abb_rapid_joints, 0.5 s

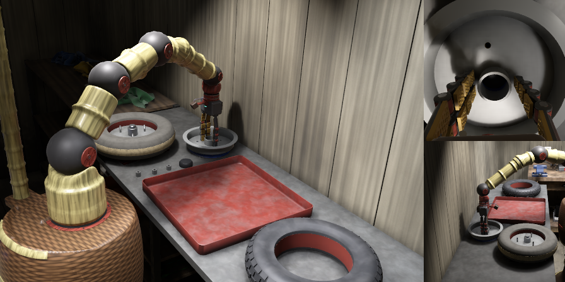R joints -9 47 20 54 0 59 28, 788 121 46, -1 0 -100, -33 -94 0, 62. Torso joints 250. Base. Camera -600 -960 849, 72 55 -42, 62 -78 3
MoveAbsJ [-9.0,46.9,19.6,54.2,0.0,59.2,28.3], vmax, fine, tool0;
g_MoveTo 62.3;
Set_torso [250.3];
Set_base [0.0,0.0,0.0];

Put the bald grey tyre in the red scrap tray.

MoveAbsJ [-9.1,43.7,18.5,55.3,0.0,62.1,29.3], vmax, fine, tool0;
g_MoveTo 100.3;
